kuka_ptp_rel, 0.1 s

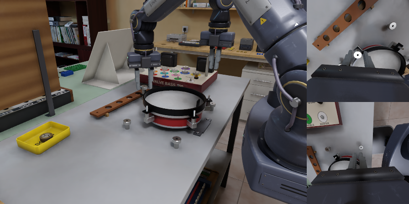R joints 4 12 26 121 -28 59 -51, 339 -154 172, -1 0 -100, -100 0 1, 8. L joints -36 56 -23 73 1 61 154, 543 10 104, -1 0 -100, -73 -69 1, 34. Torso joints 497. Base. Camera 142 644 369, 45 -79 -40, -87 -50 1

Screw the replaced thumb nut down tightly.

R: GRIP(8.9)
L: PTP_REL {A1 0.06, A2 -0.03, A3 0.01, A4 -0.06, A5 0.03, A6 0.04, A7 0.30}
L: GRIP(14.1)
